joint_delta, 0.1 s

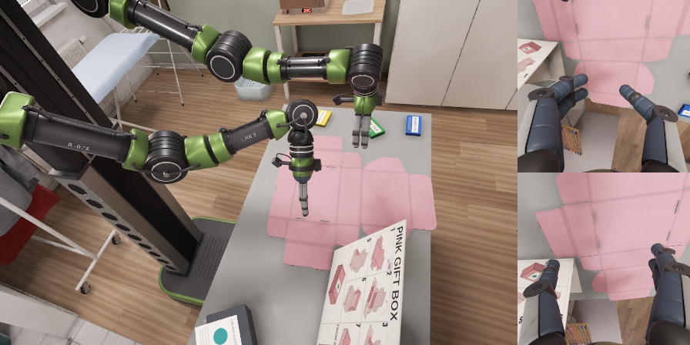R joints -28 37 60 -37 -109 -70, 632 6 1052, 6 4 -100, -2 100 4, 126, tips 0 -75 146, 12 74 147, -12 74 147. L joints -6 54 41 -23 -92 -90, 763 161 1110, 2 -29 -96, 10 95 -29, 45, tips 0 32 145, 12 -31 147, -12 -31 147. Torso joints 807. Base. Camera 753 -464 1769, -31 55 -78, 95 26 -19

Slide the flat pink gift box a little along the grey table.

R503496507501500497500 L497499502498498502499t500499500i500500500m500500500 B509535517
